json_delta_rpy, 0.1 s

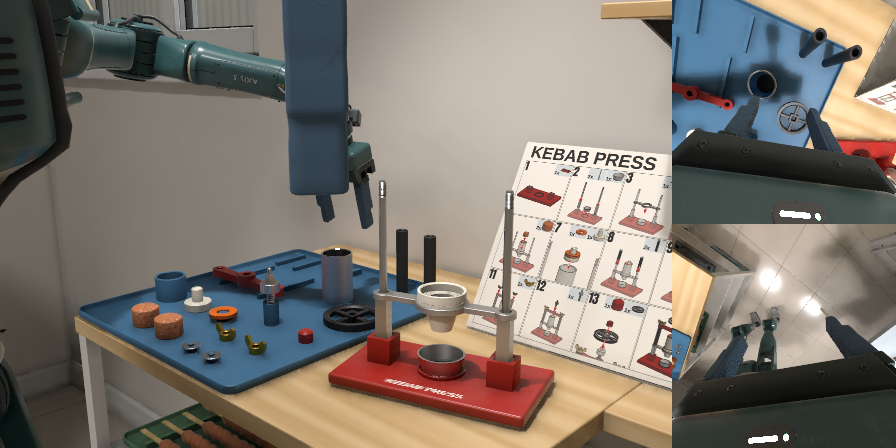R 378 -325 383, 0 0 -100, 0 -100 0, 110. L 424 497 155, 17 20 -96, 76 -65 0, 66. Base. Camera 376 -652 425, 3 97 -24, 100 -3 -2

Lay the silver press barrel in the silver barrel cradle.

{"left": {"position": {"x": -4.5, "y": 11.5, "z": -8.0}, "rotation": {"roll": -0.1, "pitch": 0.2, "yaw": -0.4}}}
